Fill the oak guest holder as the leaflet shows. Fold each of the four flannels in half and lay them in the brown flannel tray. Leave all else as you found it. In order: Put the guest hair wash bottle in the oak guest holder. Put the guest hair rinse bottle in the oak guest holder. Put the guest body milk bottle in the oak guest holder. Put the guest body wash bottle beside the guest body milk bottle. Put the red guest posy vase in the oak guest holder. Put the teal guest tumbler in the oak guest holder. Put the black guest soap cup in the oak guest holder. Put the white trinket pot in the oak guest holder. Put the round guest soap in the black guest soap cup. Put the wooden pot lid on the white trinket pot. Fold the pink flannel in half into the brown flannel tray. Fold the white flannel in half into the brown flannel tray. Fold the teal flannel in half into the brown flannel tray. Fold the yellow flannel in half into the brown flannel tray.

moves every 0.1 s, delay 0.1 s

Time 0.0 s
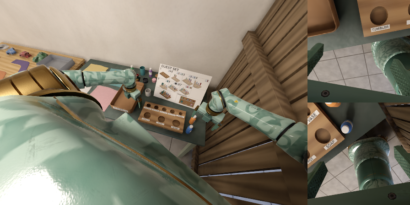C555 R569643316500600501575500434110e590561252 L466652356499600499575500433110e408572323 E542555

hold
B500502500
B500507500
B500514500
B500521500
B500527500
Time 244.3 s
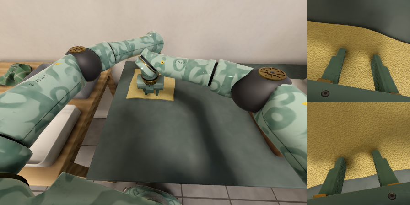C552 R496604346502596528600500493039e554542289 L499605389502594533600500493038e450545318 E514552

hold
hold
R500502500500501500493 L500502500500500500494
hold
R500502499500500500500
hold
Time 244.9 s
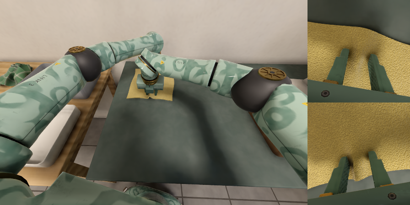C552 R496604346502596528600500493033e554542289 L499605389502594533600500493033e450545318 E514552

R499503500500500500493 L500501500499500500493
hold
hold
hold
R500502500499500500494 L500502500500500500494
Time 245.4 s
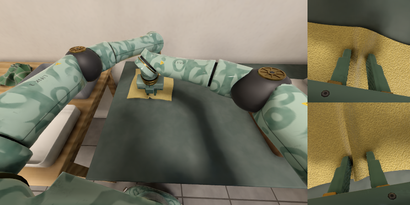C552 R496604346502596528600500493026e554542289 L499605389502595532600500493026e450545318 E514552

hold
hold
hold
R500502499500500500493 L499501500500499500493
hold
hold
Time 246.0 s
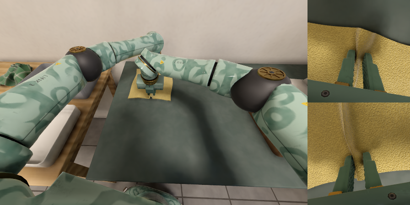C552 R496604346502596528600500493016e554542289 L500605389502595532600500493014e450545318 E514552

hold
R500503499500500500493 L499502500500500500495
hold
L499502500500500500497
hold
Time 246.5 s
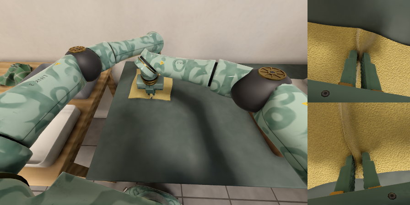C552 R496604346502596528600500493013e554542289 L499605389502594533600500493005e450545318 E514552

R500502499499500500495 L500502500500500500497
hold
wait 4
R500500499 L499499500
R500497499 L499495500
R499491499 L500489499
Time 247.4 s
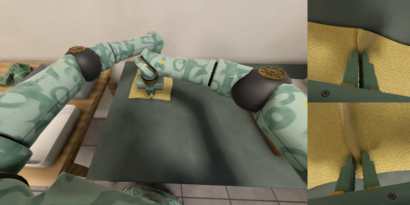C552 R496604346502596528600500493013e554542289 L500605389502594533600500493004e450545318 E514552

R499485499500499501492e502495501 L500484499
R500479499e502492501 L500479499
R501477499499500500500 L500477499499500500500
R500474499 L500474499
R500472499 L500473499e500483500
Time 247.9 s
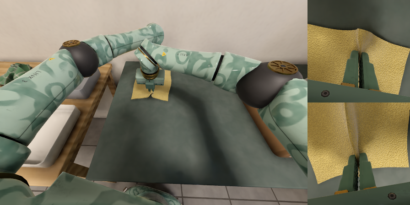C552 R496596345501596527600501493005e555538289 L499597389502595532600500493004e449541318 E514552

R501472499 L500472499
R501473499 L500472498
R500474499 L501473498
R500475499 L501475498
R501477497 L501478497
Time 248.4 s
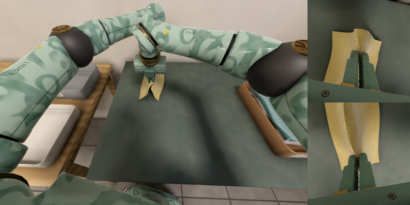C552 R497581345501596527600500493005e555529289 L500582389502595532600500493004e449533318 E514552

R503479496500500499500 L502479496500500499500
R506479494500500497500 L505479493500500497500
R508480491500500496500 L507479491500500497500
R508484491500500497500 L507484491500500497500
R507489493499499498500 L506489493499500497500
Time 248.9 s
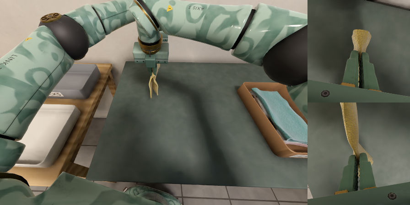C552 R499570343505596527600497493005e557520287 L502571386505595532600497493004e448528318 E514552

R504494496 L503494497
R501497498500500499500
L500499499
hold
hold
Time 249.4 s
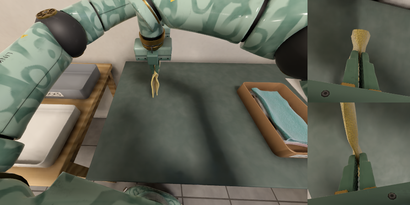C552 R501567341506596527600495494005e558518287 L503568384507595531600495493004e447526318 E514552

R500500500
hold
R501499498500500499500 L501499498
R504496496500500498500 L504497496501499499500
R509493492500500497500 L508494492501498497500
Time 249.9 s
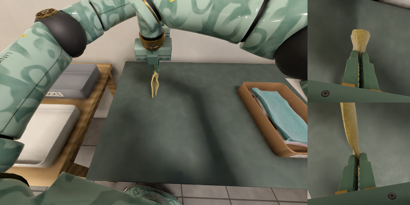C552 R501567341507596527600495494005e558517287 L503568384507595531600495493004e447526318 E514552

R514489487500500495500e511492497 L514490487500499495500
R519487484500499493500 L519487483500500493500
R523486481499499491500 L523486481500500492500
R524487480499500491500 L524487480500500491500
R523490480499500492500 L523489481499500491500
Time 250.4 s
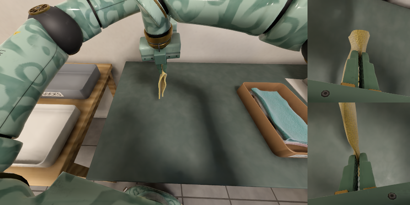C552 R509562334516595527599485495005e564512285 L511564378515593532599486495004e446524318 E514552

R524492481499500492500 L522492481499500492500
R525493481499500492500 L524494481499500492500
R527494480499500491500 L526495479500500492500
R528495479499500491500 L528495478500500491500e502498500
R529496478499500491500 L529495478499499491500
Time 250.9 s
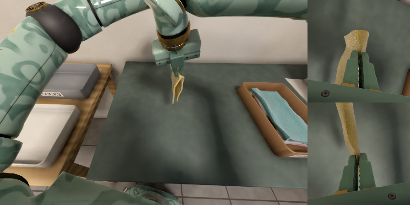C552 R521558325528592526596473495005e572504280 L523560369527591531596473496004e446524318 E514552

R530496478499500491500 L529496479499499491500
R528496480500499491500 L527496480500500491500
R524497482500499492500 L523497482500500492500
R520497484499500494500e511494492 L519498484499500493500
R515497489499500496500 L514498489499500495500
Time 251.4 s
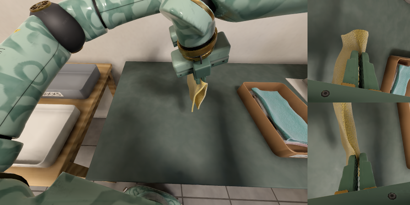C552 R536556315541587527591458497005e580497274 L537557358540586532591458497004e448523317 E514552

R509499493499500497500 L509499493500500497500
R504499497500500498500 L504499497
L501499499
hold
hold
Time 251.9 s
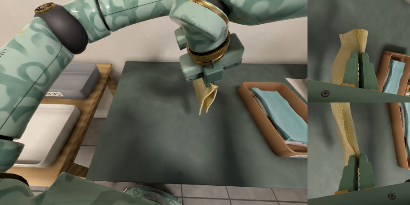C552 R541555311546585526588453497005e583495272 L543557354545583531588453497004e450524317 E514552

R499500499
hold
B500498500
B500493500
B501484500
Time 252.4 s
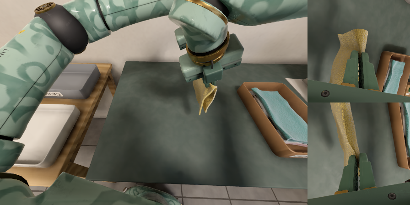C552 R541555311546585526588453497005e583495272 L543557354545583531588453497004e450524317 E514552

B501475500
B501466500
B502458500
B502451500
B502445500
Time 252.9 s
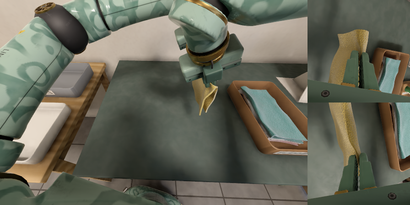C552 R541555311546585526588453497005e585495272 L543557354545583531588453497004e452524317 E514552

B502440500
B503436500
B503434500
B503433500
B503433500
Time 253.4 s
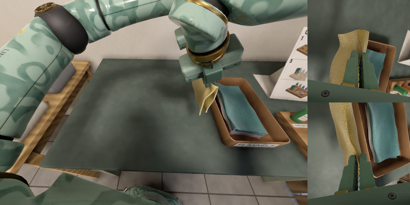C552 R541555311546585526588453497005e586495271 L543557354545583531588453497004e453524316 E514552

B503433501
B503436500
B502440500
B502445500
B502450500
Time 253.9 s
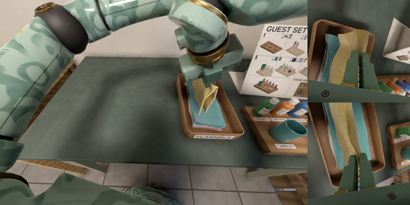C552 R541556311546585526588453497005e582495272 L543557354545584531588453497004e449524317 E514552

B502457500
B501465500
B501474500
B501483500
hold
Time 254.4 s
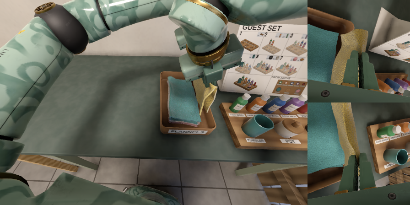C552 R541556311546585526588453497005e583495272 L543557354545584531588453497004e450524317 E514552

hold
hold
L499499499
hold
hold
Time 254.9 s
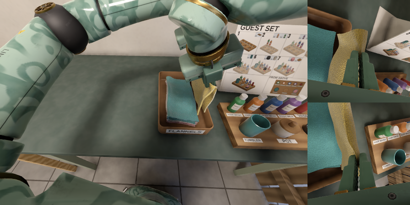C552 R541555311546585526588453497005e583495272 L543557354545583531588453497004e450524317 E514552

hold
hold
hold
hold
hold
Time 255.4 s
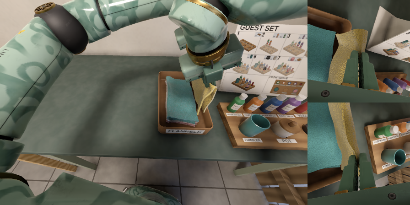C552 R541555311546585526588453497005e583495272 L543557354545584531588453497004e450524317 E514552

hold
hold
hold
hold
hold
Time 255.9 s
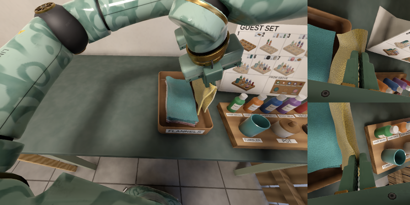C552 R541555311546585526588453497005e583495272 L543557354545584531588453497004e450524317 E514552

hold
hold
hold
hold
hold
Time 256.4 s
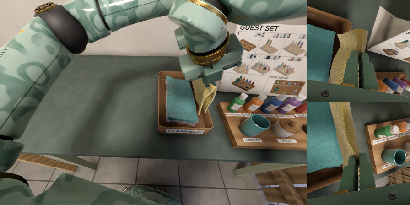C552 R541555311546585526588453497005e583495272 L543557354545584531588453497004e450524317 E514552

hold
hold
hold
hold
hold
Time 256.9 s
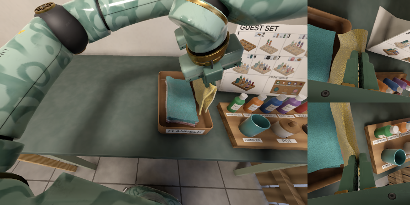C552 R541555311546585526588453497005e583495272 L543557354545584531588453497004e450524317 E514552

hold
R499503499 L499503499
R499508499 L498508499500501500500
R498513499 L497514499
R497517499 L497517499
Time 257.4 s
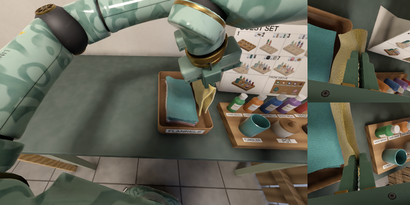C552 R541556311546585526588453497005e582496273 L543558354545584531588453497004e449525317 E514552

R496518499 L496518499
R495518499 L495517499
R493516499 L494516500
R492515499 L492515500
R491513500 L491513500
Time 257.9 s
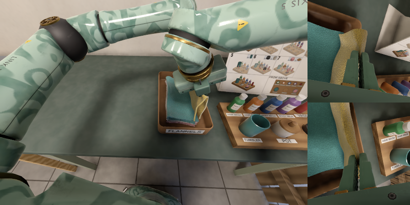C552 R539567310546585526588453497005e580502277 L540568354545584531588453497004e446530318 E514552

R489512499 L489512500
R488511499 L489510499
R488510500 L487510500
R488510500 L488510500
R488510500 L488511500
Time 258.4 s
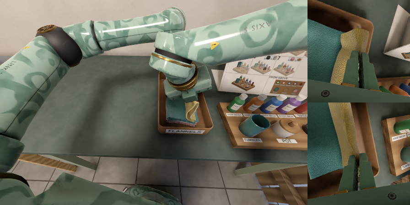C552 R533573311546585526588453497005e575506280 L535575354545584531588453497004e440534319 E514552

R489511500e491511507 L489511500
R489512499 L490512500
R490512500 L490512500
R491510500 L491510500
R491510499 L491510499
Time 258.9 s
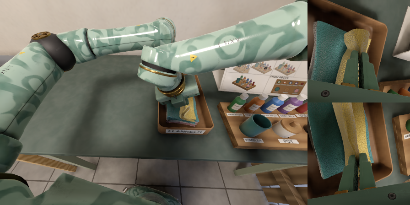C552 R527578310546585526588453497005e569510283 L529580354545584531588453497004e434537318 E514552

R491511499 L492511500
R492510500 L492510500
R492510500 L491509500
R492509499 L491509499
R493508499 L493508499
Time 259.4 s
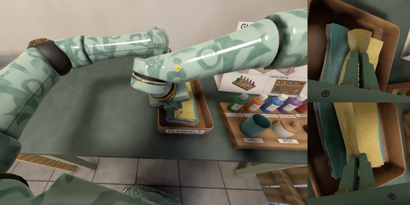C552 R523584311546585526588453497005e565514285 L524586354545584531588453497004e430541318 E514552

R494506499 L495506500
R496504500 L497504500
hold
hold
hold
